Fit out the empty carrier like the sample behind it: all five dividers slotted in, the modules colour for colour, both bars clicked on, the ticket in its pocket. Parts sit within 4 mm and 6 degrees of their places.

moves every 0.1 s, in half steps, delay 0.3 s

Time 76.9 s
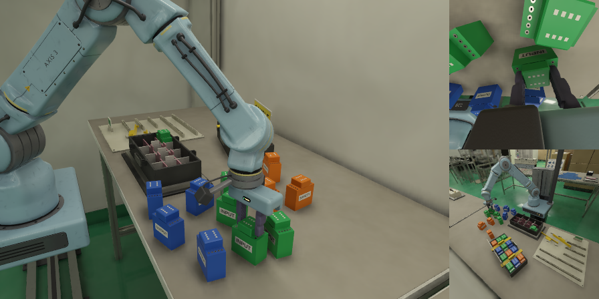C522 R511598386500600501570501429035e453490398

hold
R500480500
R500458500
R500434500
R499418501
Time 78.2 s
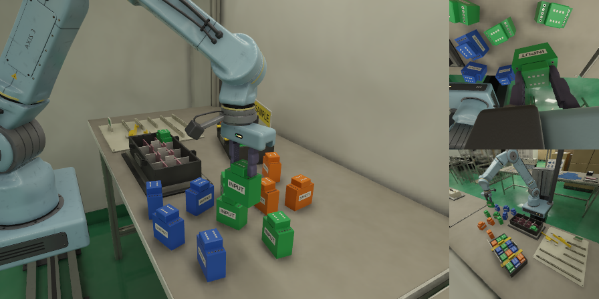C522 R505568399500600500568500427035e434474408

R453500597500506500500
R455500596500506500500
R455498593500506500500
R455498593501508501500
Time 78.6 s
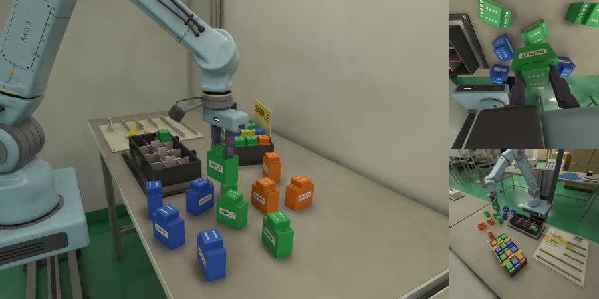C522 R494568420501600500564500423035e426470416

R453500597501508501500
R455500593500506500500
R453500595500506500500
R456498595500506500500
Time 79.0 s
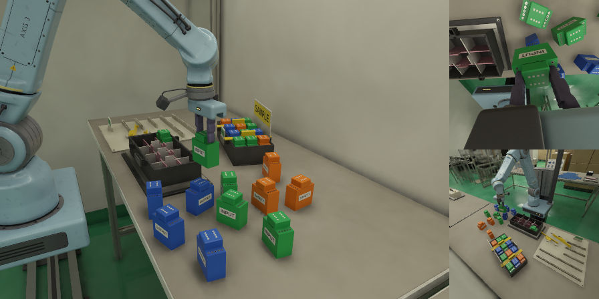C522 R484568441500600500560500420035e420468423

R455500596500506500500
R455500593500506500500
R453500595500506500500
R453498597500506500500
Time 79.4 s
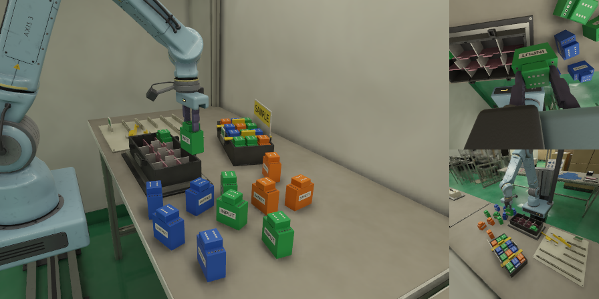C522 R474568462500600500556500417035e416468430

R455500593501506501500
R455500590501506501500
R460504582500506500500
R469508565500504500500
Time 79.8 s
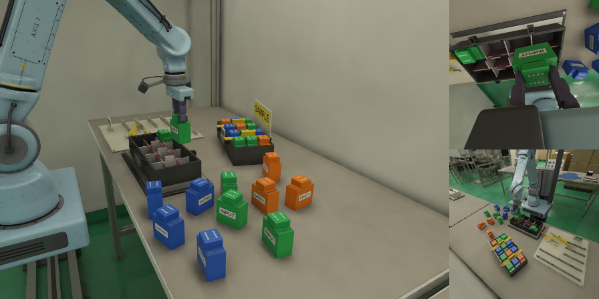C522 R463568483500600500552500415035e414469438

R480518542
R490526518
R497520506
R499510501
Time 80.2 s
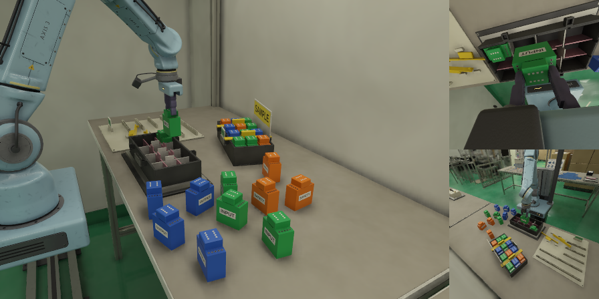C522 R455569499500600500549500413035e415472446

R500504500
hold
hold
hold
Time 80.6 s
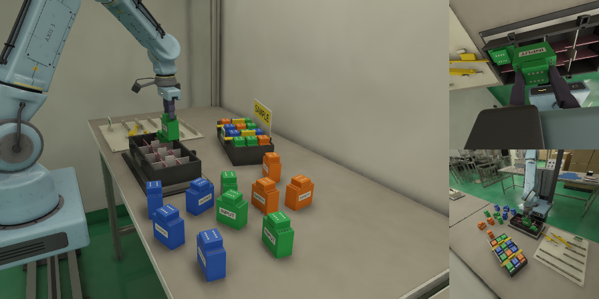C522 R454573500500600500549500413035e416473448

hold
R500514500500502500500
R500530500
R500538500
R500540500
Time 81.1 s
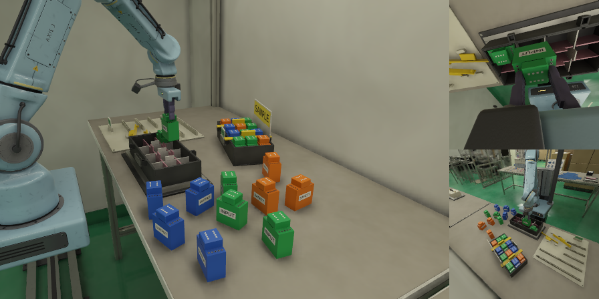C522 R454574500500600500548500412035e416473448

R499548499
R500556500
R500550500
R500540500
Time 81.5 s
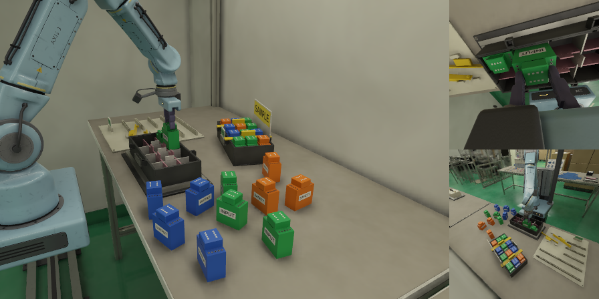C522 R454584500500600500548500412035e420476452

R500522500
R500508500
hold
hold
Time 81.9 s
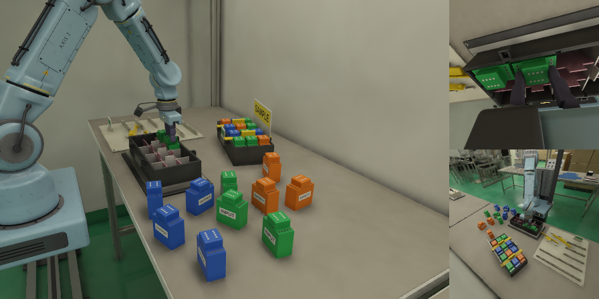C522 R454593500500600500548500412035e423480456

R500500500
hold
hold
hold
R500500500500500500510
R500500500500500500507
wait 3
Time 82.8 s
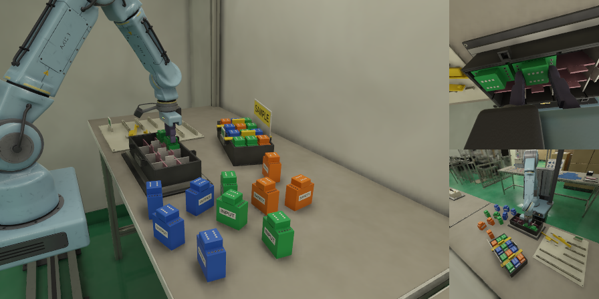C522 R454593500500600500548500412040e423480456

hold
R499486501
R500470500
R504456490500498500500
R511452475500498500506
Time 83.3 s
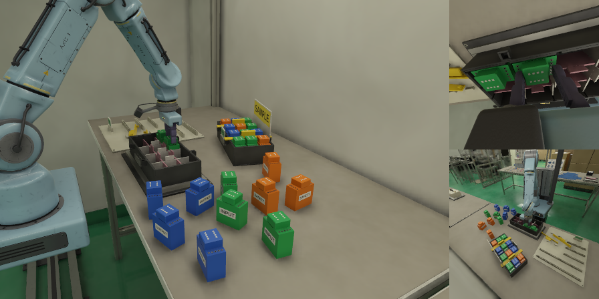C522 R454592500500600500548500412042e422480456

R523468449500496500500
R533490428500494500500
R543500412500494500500
R543500404500492500500
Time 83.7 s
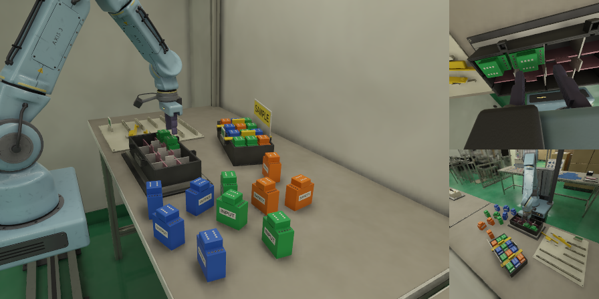C522 R456583494500600500550500413048e420475448

R541500400500492500500
R540500398500492500500
R536500394499492499500
R533500394497492500500
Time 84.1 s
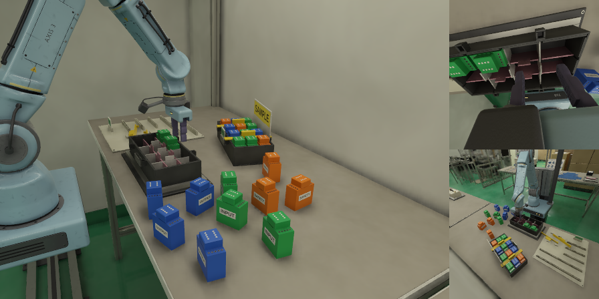C522 R466583474500600501554501416048e423472438

R528500393499492501500
R523500393500492500500
R514500393500494500500
R507500391499494499500
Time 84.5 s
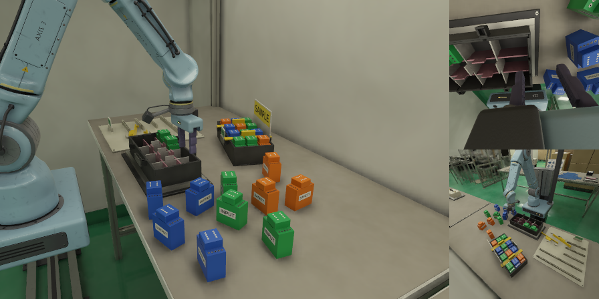C522 R474583451500600500560500420048e425471426

R497500393499492499500
R486500392500492500500
R476500391500492500500
R470500397500492500500
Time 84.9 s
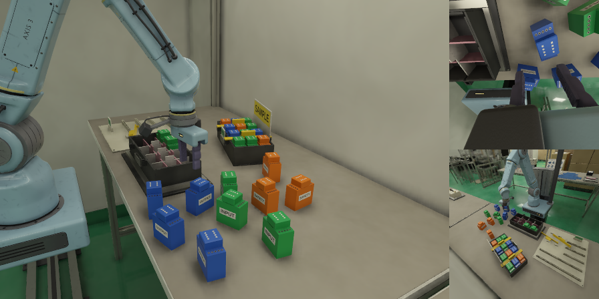C522 R475583427500600500564500423048e424469416

R468502411499492501500
R475508426
R483518452499498499500
R492528475500498500500
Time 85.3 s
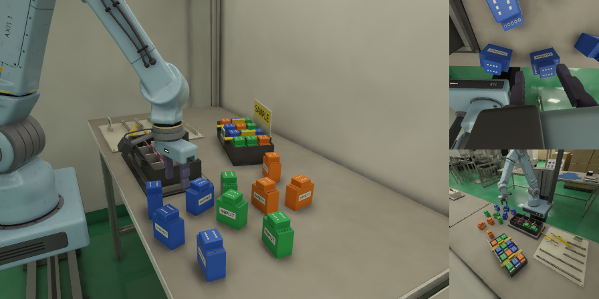C522 R470583404500600500569500427048e420467407

R499522493
R501512499
hold
R500502500
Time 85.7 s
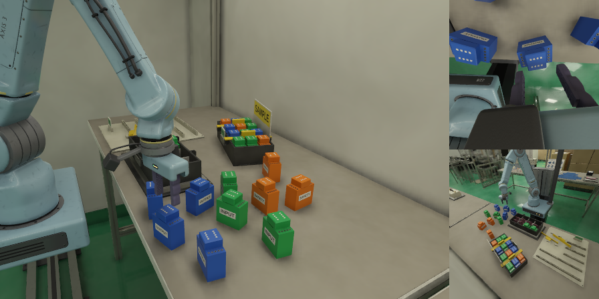C522 R468588397500600500570501429048e422469403

hold
hold
hold
R500518500500498500500
R500536497
